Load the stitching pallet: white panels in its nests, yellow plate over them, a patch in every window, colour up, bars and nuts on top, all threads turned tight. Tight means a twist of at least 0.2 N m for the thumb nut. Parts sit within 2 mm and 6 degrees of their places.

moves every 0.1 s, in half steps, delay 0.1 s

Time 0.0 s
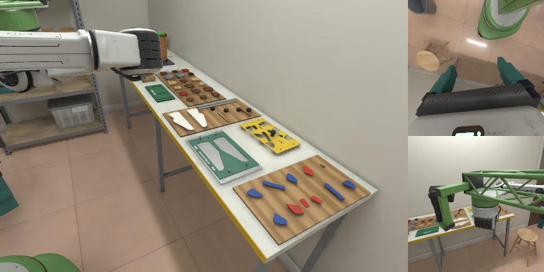C535 R411582317500600500417500556094e466535382

hold
R500496500
R500488500e500488500
R500476500e500476500
R500466500e500466500
R500456500e500458500
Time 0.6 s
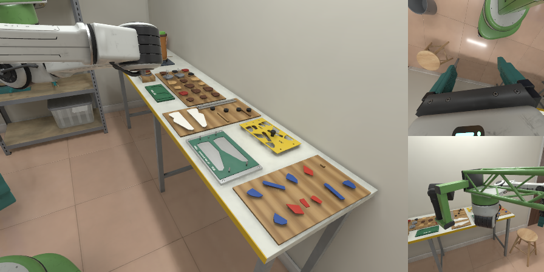C535 R411577317500600500417500556094e466530382

R500446500e498450500
R498450500e498454500
R498462500e500462500
R500464500e500462500
R500462500e500462500
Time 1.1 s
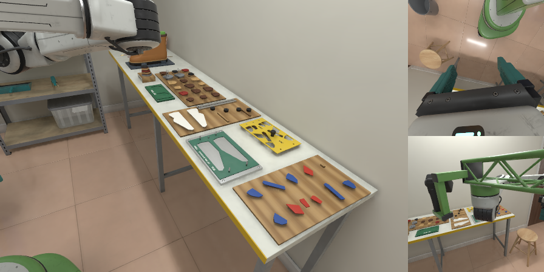C535 R411565317500600500417500556094e465518382

R500462500e500464500
R500464500e500464500
R500462500e500462500
R500462500e500462500
R500464500e500464498
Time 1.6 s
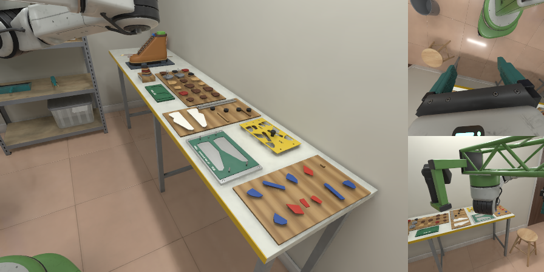C535 R411555317500600500417500556094e465510382

R500460500e500460500
R498458500e500458500
R498458500e500460500
R500462500e500462500
R500462500e500462500
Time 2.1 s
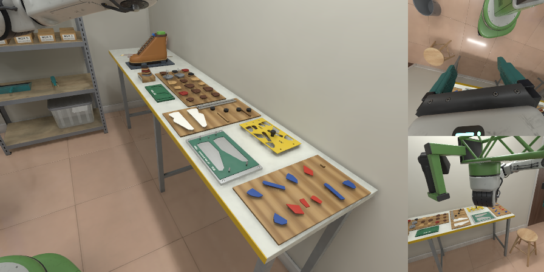C535 R411545317500600500417500556094e465499382

R500462500e500462500
R500466500e500466500
R500476500e502472500
hold
hold
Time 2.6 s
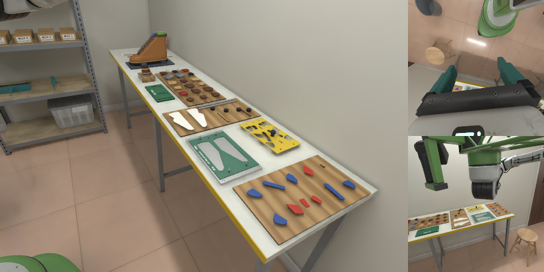C535 R411536317500600500417500556094e465490382

hold
hold
hold
hold
B502498498
B507494495
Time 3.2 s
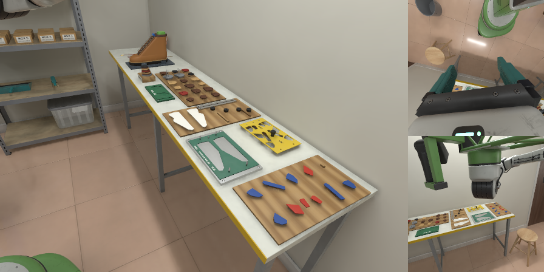C535 R411537317500600500417500556094e466490382

B513490491
B518486487
B522481483
B527477479
B531474476
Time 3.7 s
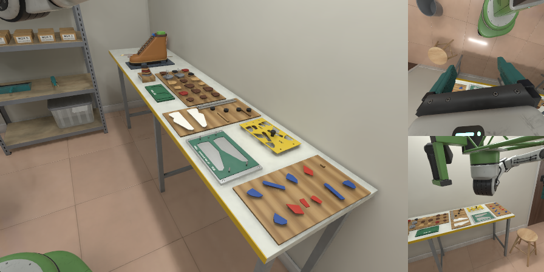C535 R424537316500600500420500560094e482490378

B535471474
B538469472
B540467470
B541465469
B541464468
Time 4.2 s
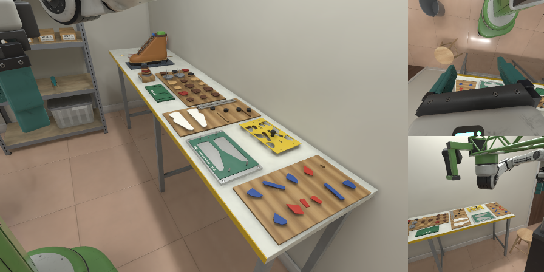C535 R448537313500600500428500569094e513490368

B541465468
B541466469
B539467470
B537468472
B534471474
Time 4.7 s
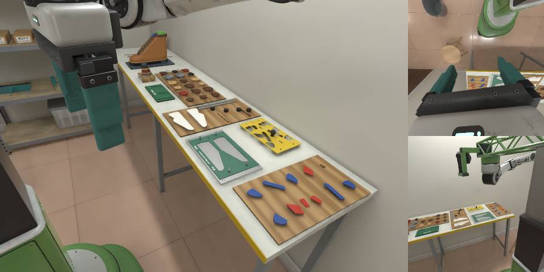C535 R472537306500600500436500577094e543490354

B531475476
B527478480
B522482484
B517486487
B512490491
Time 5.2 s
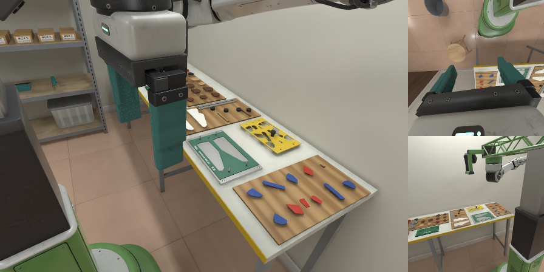C535 R487537301500600500442500582094e561490343

B506495495
hold
hold
hold
hold
hold
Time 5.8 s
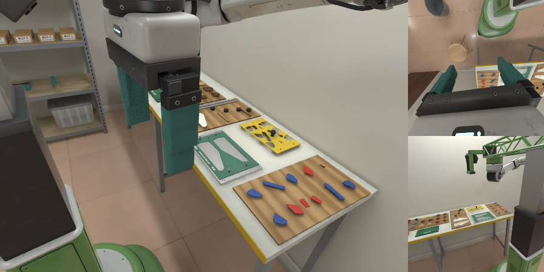C535 R489537300500600500443500582094e563490342

R501502502503500501500
R503506508503502503500
R504512511506504504500e508500512
R506516517508504506500e510496516
R509520520512504509500e513502519
R509524526513504512500e518504526
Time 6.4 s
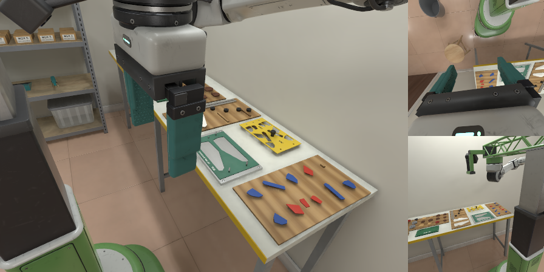C535 R489539303497600504445495583094e565490344

R510528533516506515500e522508531
R509528537517506517500e523508534
R510530539518506521500e525508540
R507530544518504526500e528508547
R504530547519502529500e526510548
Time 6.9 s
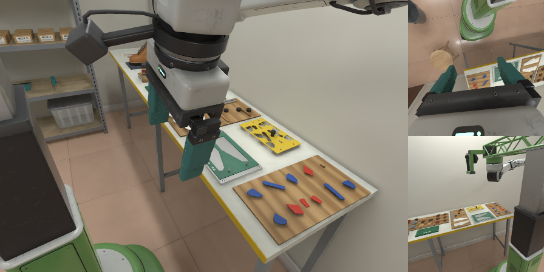C535 R492547312483597520452474584094e570492352

R503526550518500534500e526508554
R501522551515498537500e526510561
R497520550512496540500e529514570
R493516547510492545500e527516575
R492510543507486549500e523514581
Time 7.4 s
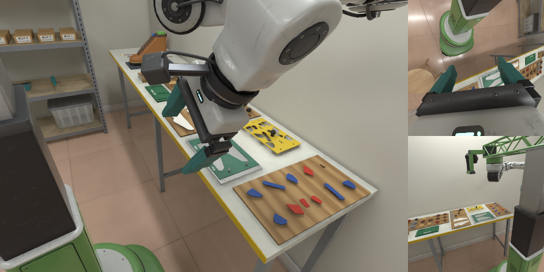C535 R493554325453582533464448578094e578495368

R491504535503480550500e520514586
R492498526499474549500e515512590
R496496518494468549500e512512598
R501494510489460546500e505518598
R508492499486452543500e500518606
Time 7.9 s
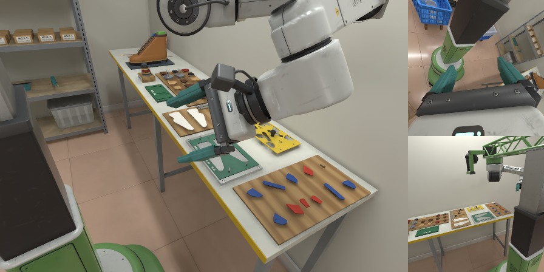C535 R491555334416551519476434571094e583499391

R517494489484446538500e493518605
R531498485484440531500e485520607
R545504482483434525500e478518610
R557514482485430518500e471520608
R570524488491426510500e461520610
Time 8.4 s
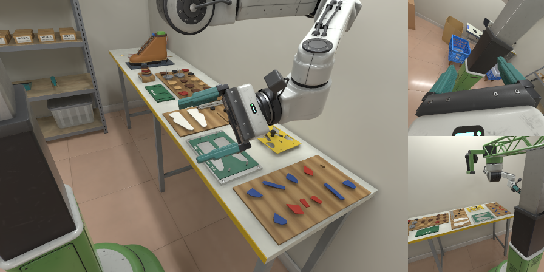C535 R499555331410517459458435563094e578505426

R580536497497424503500e453520611
R587548511503424497500e444520609
R586560527512428492500e436518606
R580574546522432490500e425520604
R570582564529436492500e417518596
